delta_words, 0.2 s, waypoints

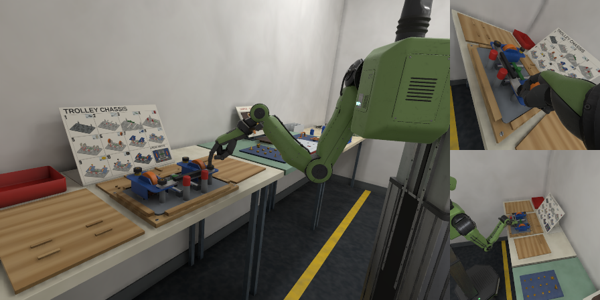R 13 281 861, -5 100 0, -100 -5 4, 0, tips 33 78 94, 30 98 124, 5 40 64, -10 37 59. Base. Camera 383, 2 26 97, 100 -6 0

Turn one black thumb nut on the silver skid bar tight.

R right 10 down 13 away 20 tipaway 1 cw 2 tipright 3t500501500i501503500m500500500r500500500 B500500500
